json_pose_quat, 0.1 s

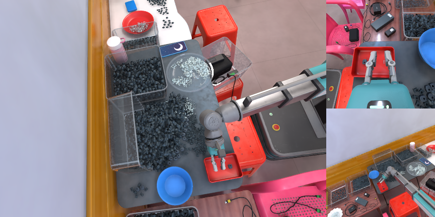R 741 310 87, -8 81 -58, 100 9 0, 18. Camera 893 387 865, 4 -42 -91, -99 11 -10
{"arm": {"position": [0.741, 0.310, 0.087], "rotation": [0.340, -0.599, -0.657, -0.306], "gripper": 0.018}}

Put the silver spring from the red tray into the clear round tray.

{"arm": {"position": [0.741, 0.310, 0.084]}}
